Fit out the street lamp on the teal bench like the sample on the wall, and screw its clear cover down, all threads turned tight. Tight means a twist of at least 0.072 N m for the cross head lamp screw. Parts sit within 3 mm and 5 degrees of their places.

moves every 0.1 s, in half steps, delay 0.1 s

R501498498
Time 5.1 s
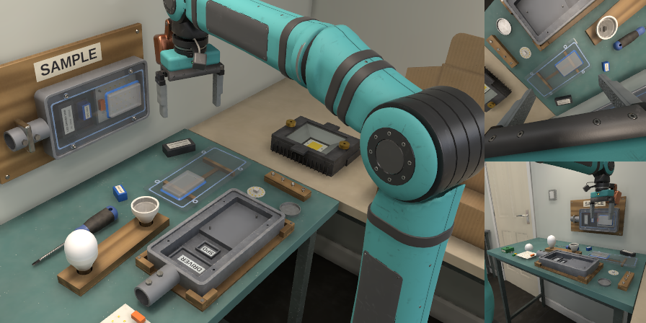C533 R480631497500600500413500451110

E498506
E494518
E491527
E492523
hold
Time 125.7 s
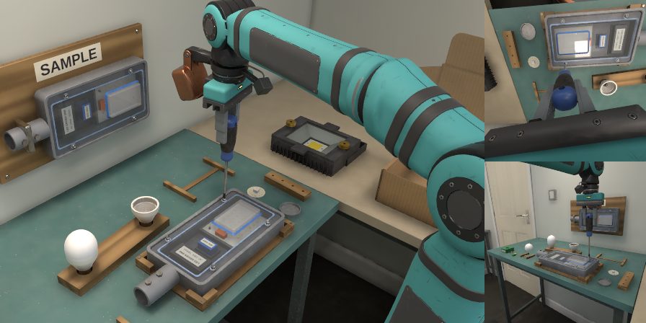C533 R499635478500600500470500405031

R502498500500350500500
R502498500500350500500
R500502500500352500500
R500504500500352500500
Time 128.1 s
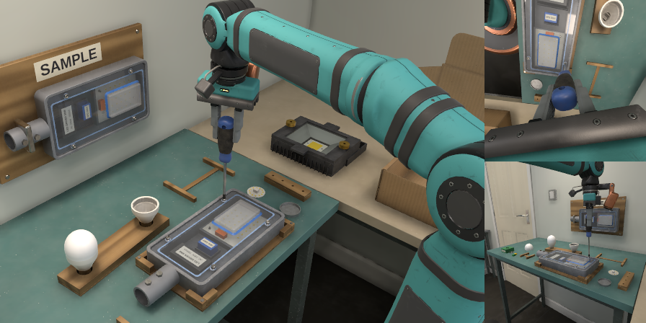C533 R499636478500600500407500538031

R500502500500652500500
R500502500500652500500
R501502498500652500500
R501502498500652500500
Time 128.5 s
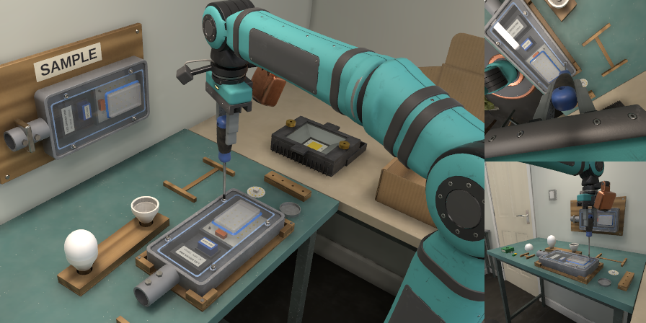C533 R499636478500600500474500596031

R500502498500652500500
R502502500500652500500
R502502500498632500500
R502502499498590501500
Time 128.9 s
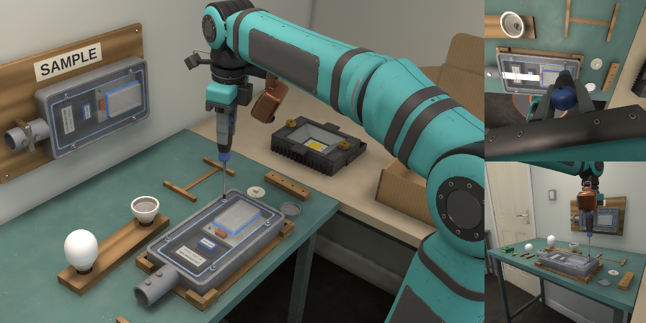C533 R499636478500600500552500585031

hold
hold
hold
hold
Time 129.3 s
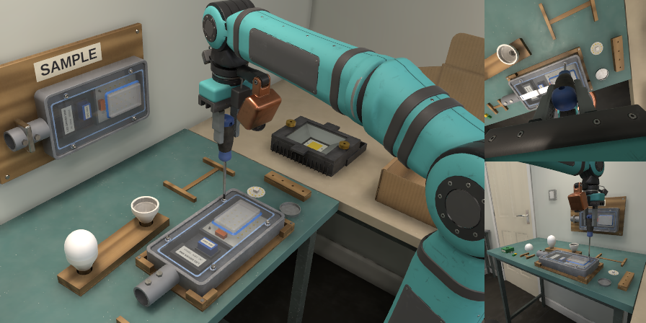C533 R499636479500600500574500568031

hold
R500496497500478500500
R500492497500452500500
R500492497500414500500
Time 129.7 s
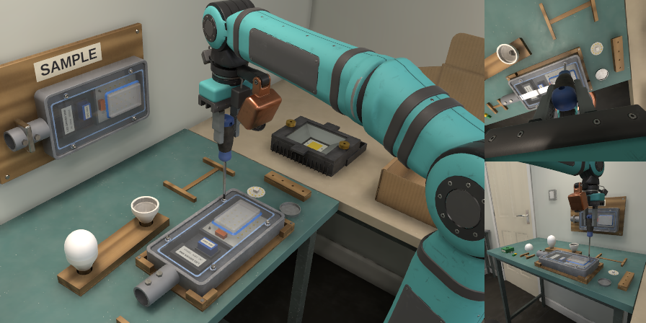C533 R499636479500600500570500571031

R500492497500384500500
R500494497500364500500
R501496497500356500500
R501498498500352500500
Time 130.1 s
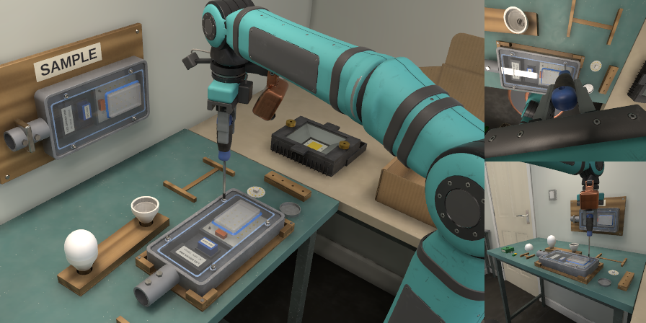C533 R499635478500600500517500599031

R502498498500352500500
R500498498502350500500
R501496498502350501500
R502496497502350501500
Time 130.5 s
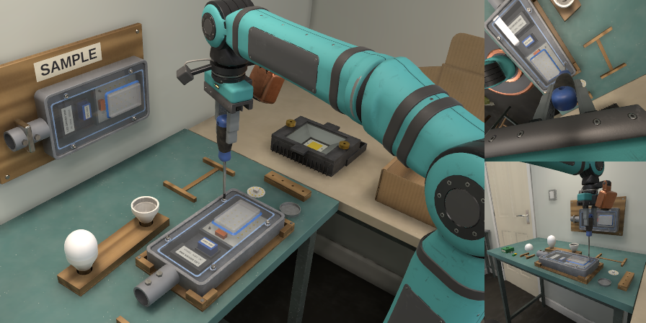C533 R499635478500600500440500580031

R503496497500352500500
R503498498500352500500
R501498497500352500500
R502498498500350500500
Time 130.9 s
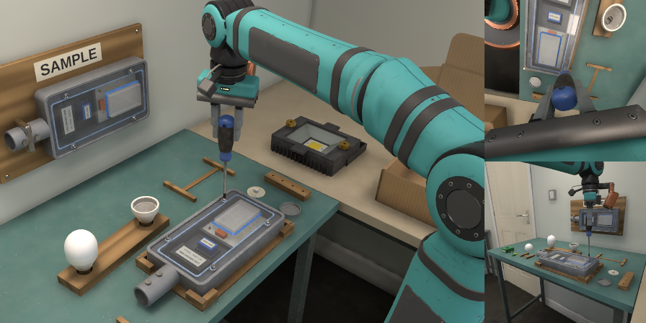C533 R499635478500600500400500502031

R502498498500350500500
R502498498500350500500
R503498499499350502500
R503496499499352502500
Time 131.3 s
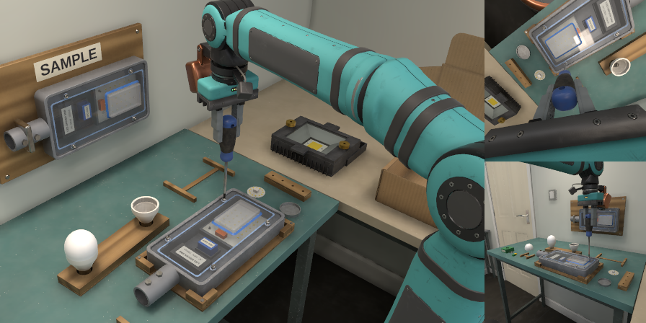C533 R499635478500600500424501435031

R501496499499352501500
R502496499500352500500
R502498499500350500500
R502498500500350500500
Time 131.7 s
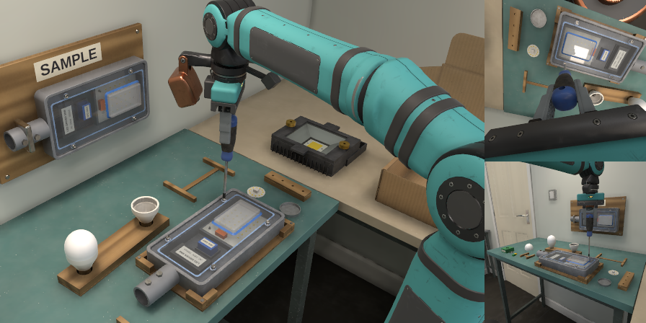C533 R499635478500600500494500400031

R502498500500350500500
R500502500500350500500
R500504500500356500500
R500506500500406500500
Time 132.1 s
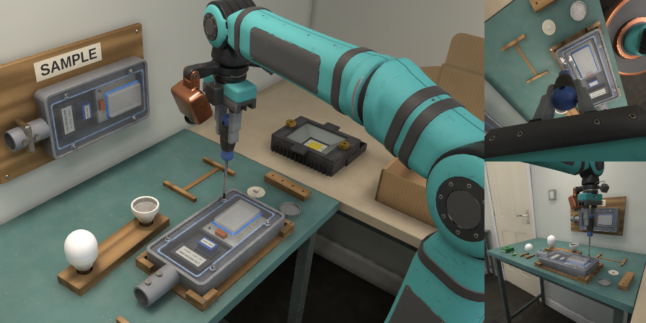C533 R499636478500600500569500428031

R502504499500474500500
R501502497500548500500
R501502497500600500500
R500500497500632500500
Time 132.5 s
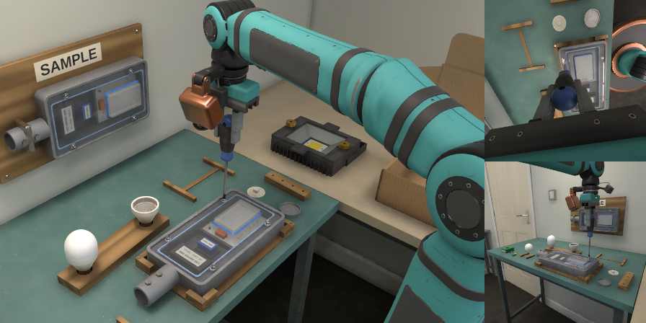C533 R499636478500600500578500438031

R500500497500644500500
R502500497500650500500
R502500496500650500500
R501500496500650500500
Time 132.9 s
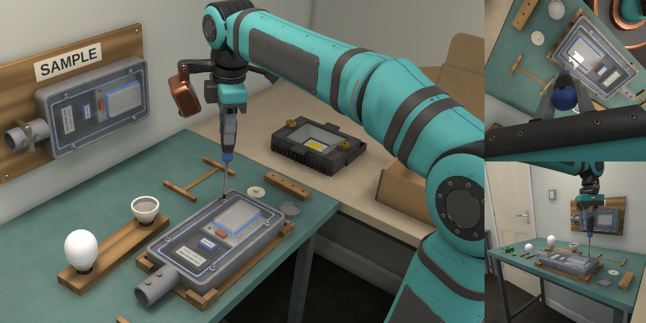C533 R499636478500600500503500400031

R500500496500650500500
R500500498500650500500
R501500497500650500500
R501500497500650500500
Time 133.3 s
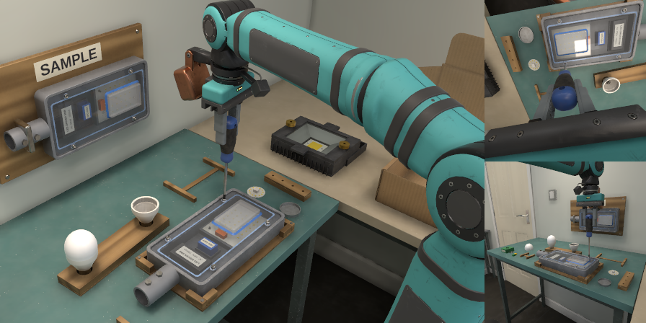C533 R499636478500600500437500423031

R500500497500650500500
R499500497500650500500
R499500497498650499500
R500500498498650500500
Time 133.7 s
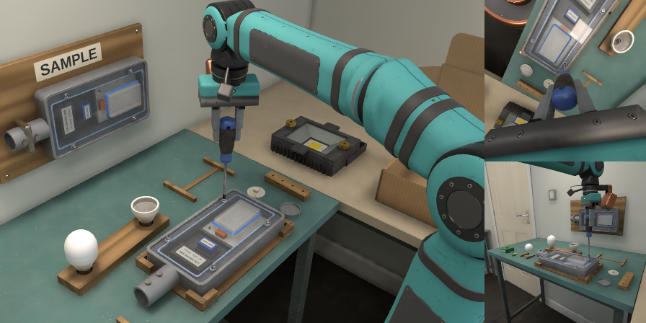C533 R499636478500600500400500493031

R500500498498648500500
R500500498500648500500
R499500498499648498500
R500500500499650498500
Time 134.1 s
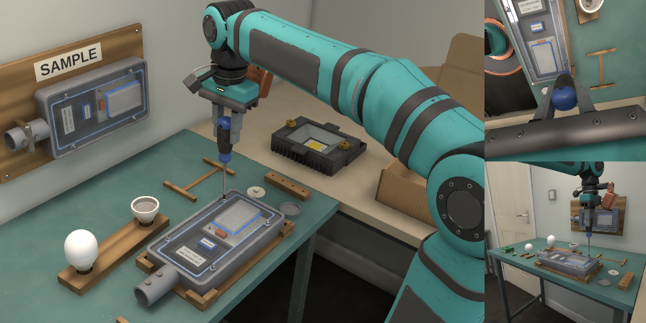C533 R499636478500600500434500575031

R500500500499650499500
R501500498500650500500
R503500499500650500500
R502500498500650500500
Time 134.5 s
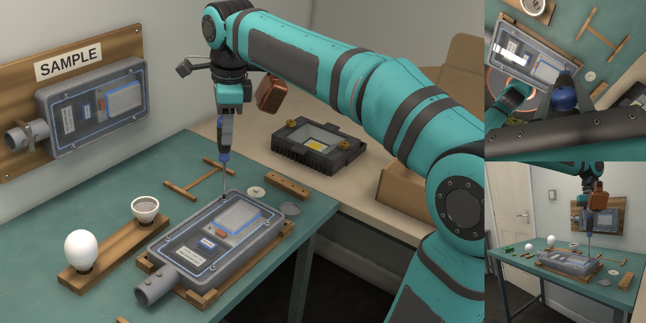C533 R499636478500600500499500600031

R502500500498648500500
R502498499498606501500
R502494499500540500500
R500492497500466500500
